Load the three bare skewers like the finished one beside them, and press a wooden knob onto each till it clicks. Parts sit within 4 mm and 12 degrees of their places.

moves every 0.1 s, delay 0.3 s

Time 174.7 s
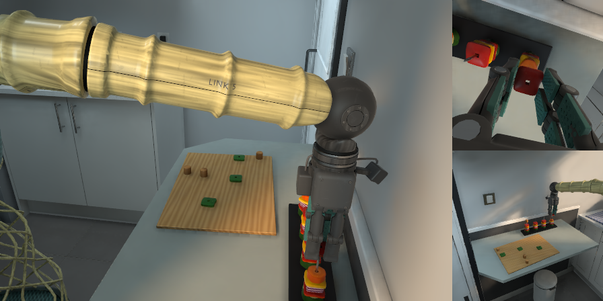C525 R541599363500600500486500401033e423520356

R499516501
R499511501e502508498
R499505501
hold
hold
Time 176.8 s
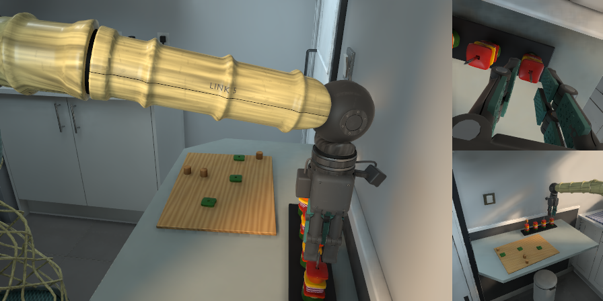C525 R541598365500600500485500401031e423519356

R495494555e505488517
R495500556e506491518
R495505555e508494519
R495507556e510495521
R495510555e510497522
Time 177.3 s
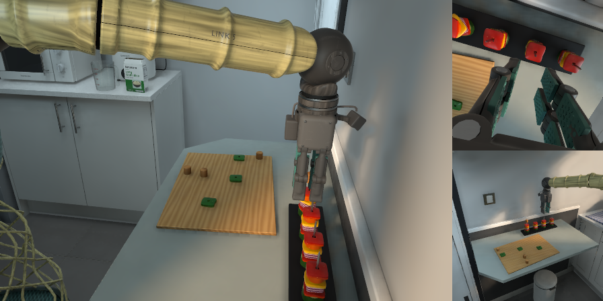C525 R539586390500600500485500401031e423510363

R494511554e510498523
R495512555e511500525
R495513554e511500526
R495514554e511501527
R495515554e512504529
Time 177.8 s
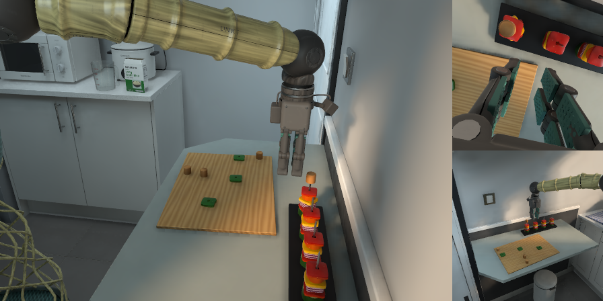C525 R536591420500600500485500401031e427507375

R495516553e511505530
R495516553e511506531
R495517552e511507532
R495517552e510507534
R495518553e510510535
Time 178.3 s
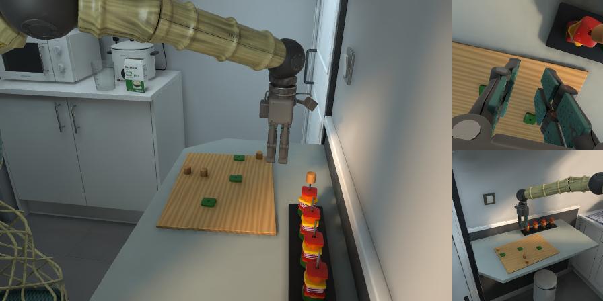C525 R533599450500600500485500401031e434508391

R495518552e510512536
R495518551e508512536
R495518551e507513537
R496517549e506514537
R496516544e506515535
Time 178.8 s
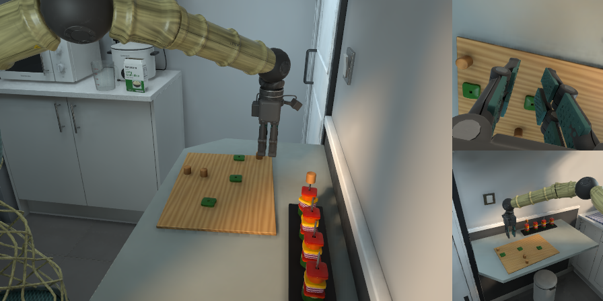C525 R531608476500600500485500401031e439513410

R496512532500500500500e503512525
R497508520
R499503509
hold
hold
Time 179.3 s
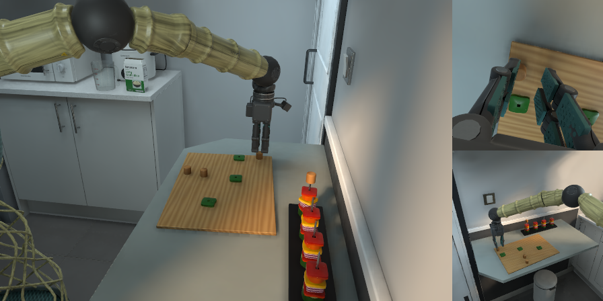C525 R528618503500600500485500401031e442521429

hold
hold
hold
R500499499
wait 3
R500504500
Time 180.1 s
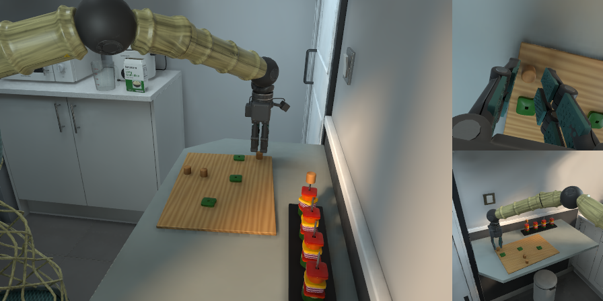C525 R528619505500600500485500401031e442522431

R500508500
R500512500
R500514500
R500512500
R500508500
R499504500
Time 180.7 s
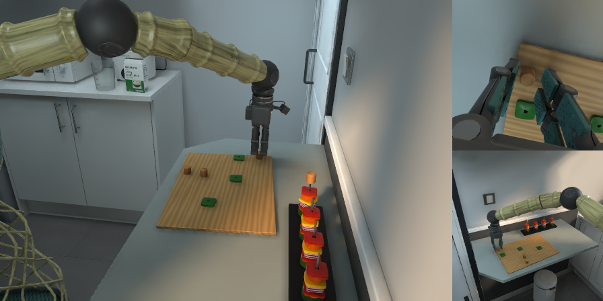C525 R528622505500600500485500401031e442523431

hold
hold
R500500500500500500478
hold
hold
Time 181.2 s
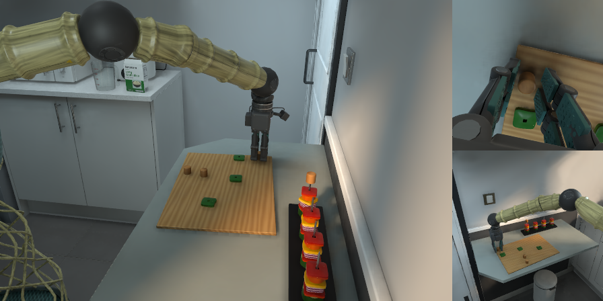C525 R528626505500600500485500401031e443525432

hold
hold
hold
R500493501
R500485500
R500472496e498487493
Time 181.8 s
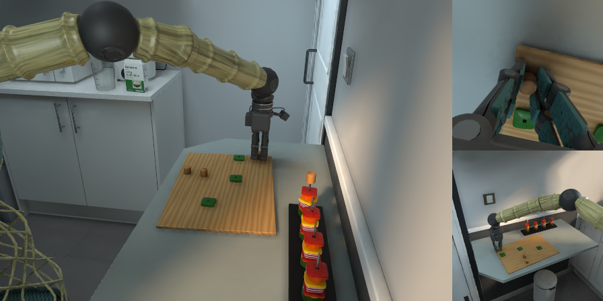C525 R528626505500600500485500401018e443525432

R502463490e496482488
R505461478e495480482
R507464468e495482476
R509469460e495485472
R510475456e495488471
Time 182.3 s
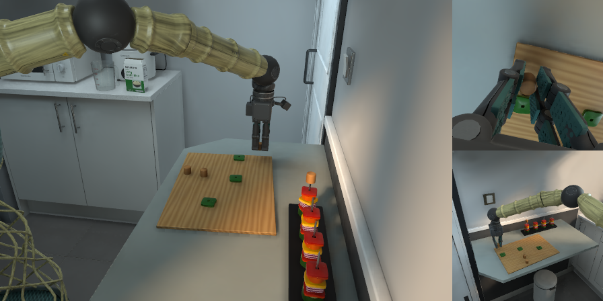C525 R529615503500600500485500401018e441519429

R510480454e496492471
R511483452e495494471
R511487451e495496472
R511489450e495498472
R511490451e496500473
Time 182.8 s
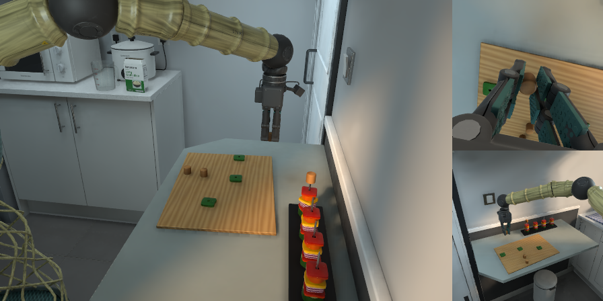C525 R534599481500600500485500401018e439511413

R511492450
R511495450
R511497450
R512498450e497508479
R512500449e497511478
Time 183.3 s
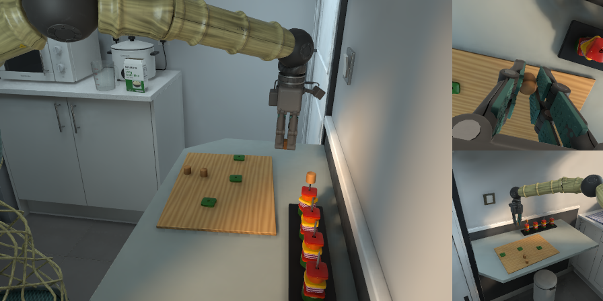C525 R540593453500600500485500401018e436510398

R511502449e497510481
R511503450e498510484
R510504454e499511487
R509504459e500512489
R507503470
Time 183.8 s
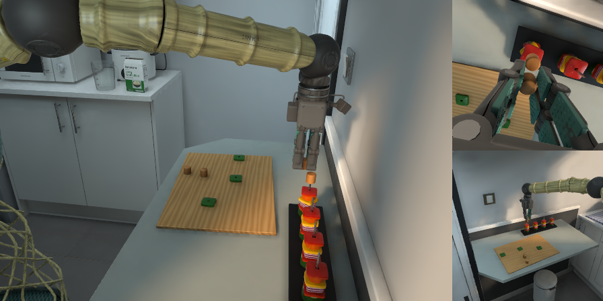C525 R547593425500600500485500401018e435515386

R504502481
R501501492
hold
hold
hold
